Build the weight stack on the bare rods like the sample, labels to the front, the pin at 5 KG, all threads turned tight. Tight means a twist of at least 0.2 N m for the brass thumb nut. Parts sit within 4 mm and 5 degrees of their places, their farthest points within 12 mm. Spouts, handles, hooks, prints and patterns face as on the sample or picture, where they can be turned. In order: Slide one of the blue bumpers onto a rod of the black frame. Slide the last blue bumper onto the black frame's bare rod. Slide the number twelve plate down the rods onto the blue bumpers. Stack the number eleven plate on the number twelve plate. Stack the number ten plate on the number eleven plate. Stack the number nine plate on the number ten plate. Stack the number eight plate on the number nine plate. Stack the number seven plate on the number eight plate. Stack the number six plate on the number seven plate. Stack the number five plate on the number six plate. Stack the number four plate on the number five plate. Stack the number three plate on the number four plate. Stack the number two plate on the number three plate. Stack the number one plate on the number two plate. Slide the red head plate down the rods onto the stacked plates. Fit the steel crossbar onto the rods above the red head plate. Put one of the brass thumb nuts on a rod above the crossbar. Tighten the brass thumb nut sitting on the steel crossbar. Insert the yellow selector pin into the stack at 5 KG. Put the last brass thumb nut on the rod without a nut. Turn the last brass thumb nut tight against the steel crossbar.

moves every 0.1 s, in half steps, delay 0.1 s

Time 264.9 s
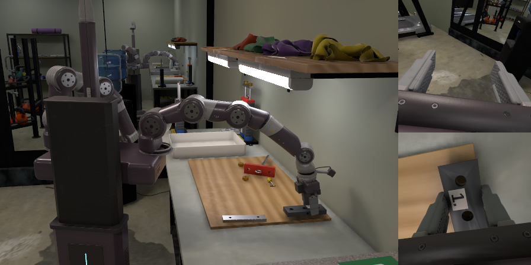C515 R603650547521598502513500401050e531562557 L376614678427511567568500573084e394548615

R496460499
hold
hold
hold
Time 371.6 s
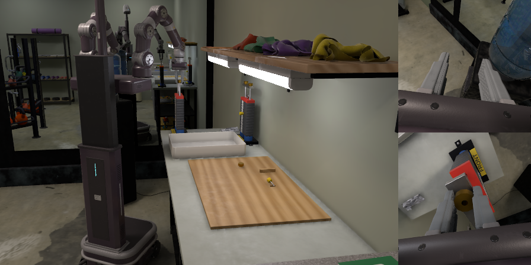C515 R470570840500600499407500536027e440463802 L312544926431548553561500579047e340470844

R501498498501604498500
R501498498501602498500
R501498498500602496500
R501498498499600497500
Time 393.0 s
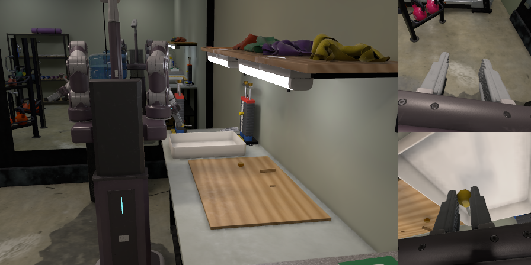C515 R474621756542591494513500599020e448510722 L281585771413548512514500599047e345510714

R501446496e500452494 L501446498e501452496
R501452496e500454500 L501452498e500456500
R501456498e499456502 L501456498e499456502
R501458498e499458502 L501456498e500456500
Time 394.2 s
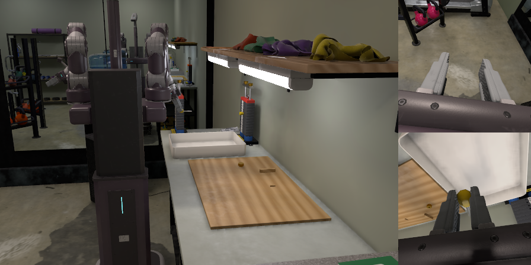C515 R474601756542591494513500599020e449491723 L281565771413548512514500599047e345491714

B501500500
B508500500
B520500500
B533500499
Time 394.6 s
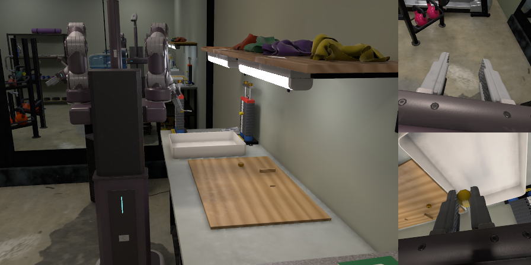C515 R474601758542591495513500599020e448491726 L281564773413548512514500599047e344491718

B544500499
B552500499
L499502508 B557500499
B558500498
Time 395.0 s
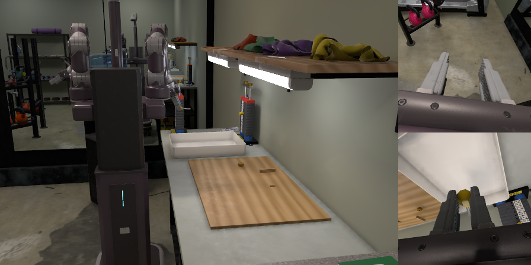C515 R471601777542591494513500599020e446491741 L278565793413548512514500599047e342492733

B556500499
B551500499
B542499499
B531499499
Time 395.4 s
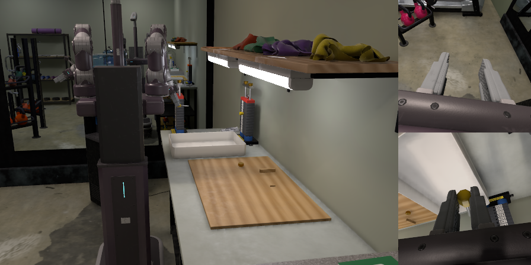C515 R469602802542591494513501599020e443491768 L275565819413548513515501599047e339491760

B519500500
hold
hold
hold
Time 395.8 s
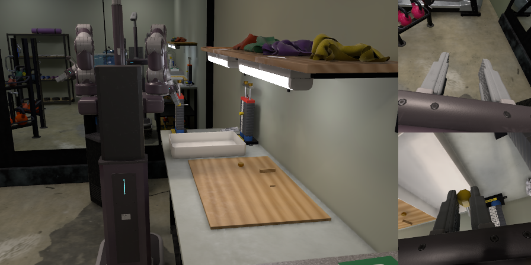C515 R468601806542591494513500599020e442491772 L275565822413548513515500599047e339491765

hold
hold
hold
hold
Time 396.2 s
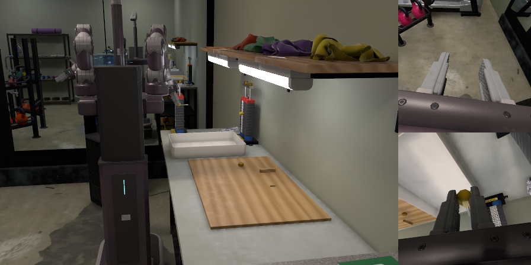C515 R468601806542591494513500599020e442491773 L275565822413548513515500599047e338491765

hold
hold
R488502508500496500500
R474508526500492500500e487504532 Le499502502
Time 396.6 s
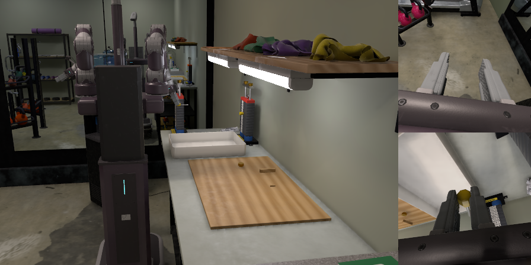C515 R467602807542591494512500599020e442491774 L275565822413548513515500599047e338491765

R456514547500488500500
R440520558500484500500 L499500502
R430524569502480501500
R424526571502480501500
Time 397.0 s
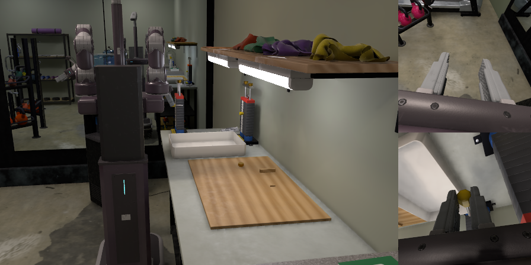C515 R457605817543590498503501600020e437494781 L275565823413548513515501599047e338492765

R426524567502480501500
R436520558501482503500
R453514544501486503500
R467510530501490503500
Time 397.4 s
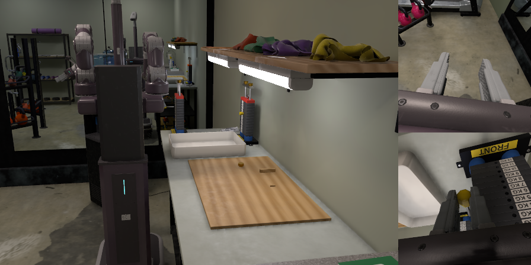C515 R441610831543590504489501599020e427502790 L275565823413548513515500599047e338491765

R483504515
hold
hold
hold
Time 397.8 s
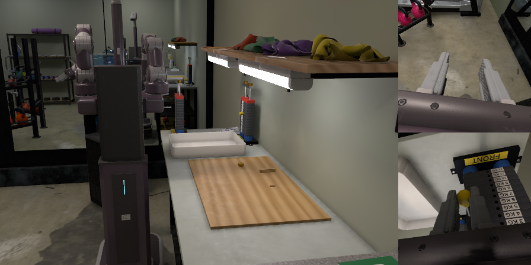C515 R439611834542591505487500599020e426503791 L275565823413548513515500599047e338491765

hold
R503508520
R506516545
R510524566
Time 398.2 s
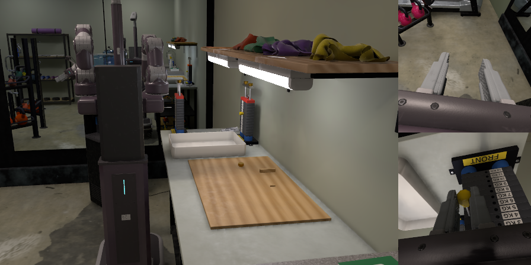C515 R439613838542591504487501599020e426506795 L275565822413548513515500599047e338492765

R514528572
R524520555
R528508528
R520500510
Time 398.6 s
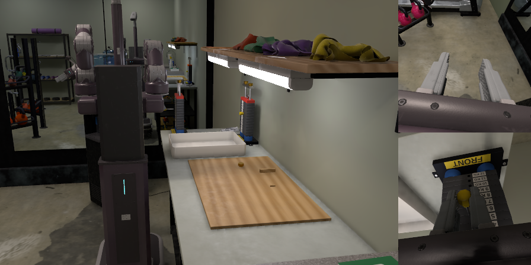C515 R443617850542591504487501599020e428513802 L275565823413548513515501599047e338491765

hold
hold
hold
hold
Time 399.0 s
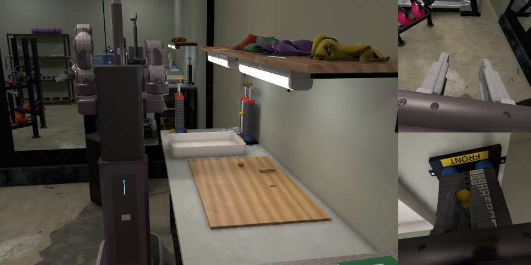C515 R444617850542591505487500599020e429513802 L275565823413548513515500599047e338491765

R504496500
R509494499
R511496500
R511498500
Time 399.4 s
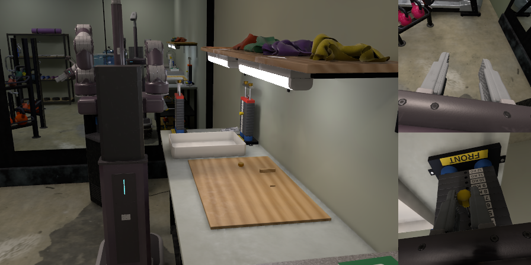C515 R446617851542591505487500599020e430513802 L275565823413548513515500599047e338491765

R511498500
R512498498
R513498499
R513498499
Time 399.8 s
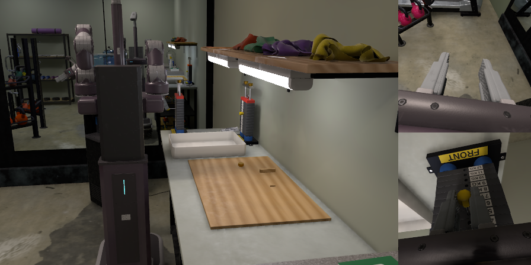C515 R448617851542591505487501599020e431513803 L275565823413548513515500599047e338491765

R512498498
R512498498
R511500500
R511500500
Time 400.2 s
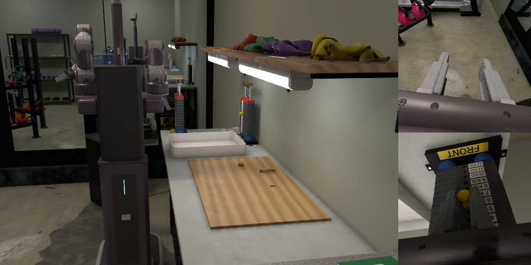C515 R450617851542591505487501599020e432513803 L275565823413548513515500599047e338491765

R513498501
R513498499
R512498498
R512498498
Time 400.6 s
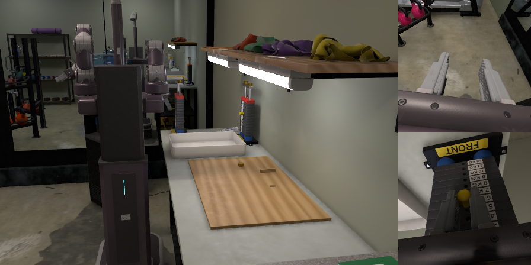C515 R453617852542591505487500599020e434513803 L275565823413548513515500599047e338491765

R511498500
R511498500
R512498498
R513498499
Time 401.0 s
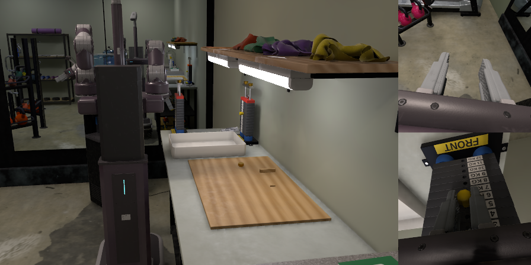C515 R455617852542591505487501599020e435513803 L275565823413548513515500599047e338491765

R513498499
R511498500
R511498500
R511498500
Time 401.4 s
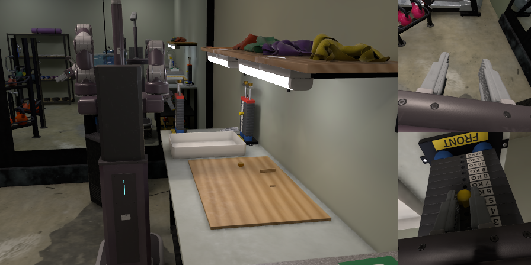C515 R458617852542591505487501599020e437513803 L275565823413548513515500599047e338491765

R507498498
R501498498
hold
hold
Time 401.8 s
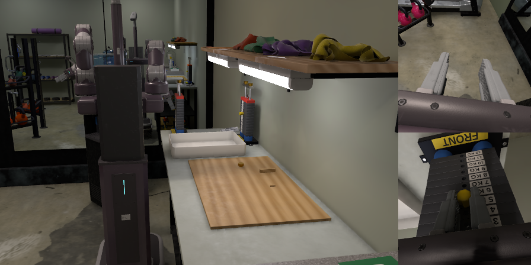C515 R458617852542591505487501599020e437513803 L275565823413548513515500599047e338491765

hold
hold
hold
R501498496500500500518
hold
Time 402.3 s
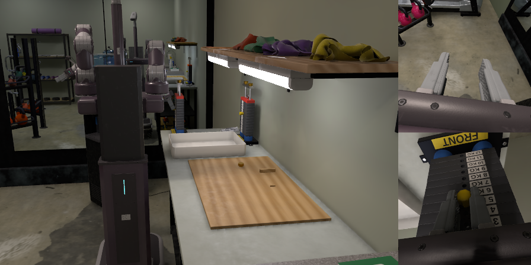C515 R458617852542591505487501599026e437513803 L275565823413548513515500599047e338491765

hold
R501498498
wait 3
R486492497
R462484493500500500512
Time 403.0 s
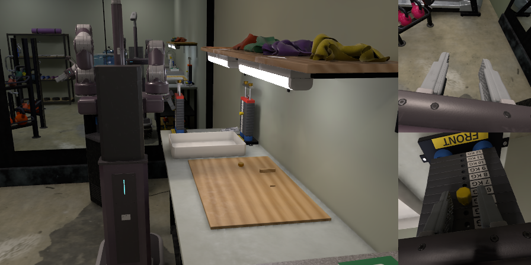C515 R458617852542591505487501599038e436513803 L275565823413548513515500599047e338491765

R447480492
R445482491
R460486493
hold
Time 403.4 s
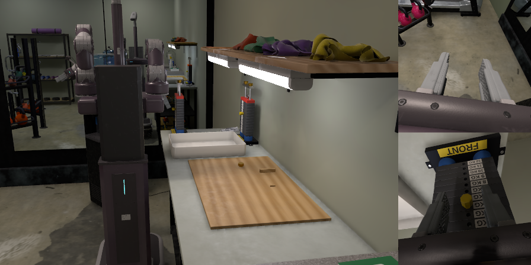C515 R447613851542591505487500599050e430511801 L275565823413548513515500599047e338491765

hold
R503500499
hold
B496502500
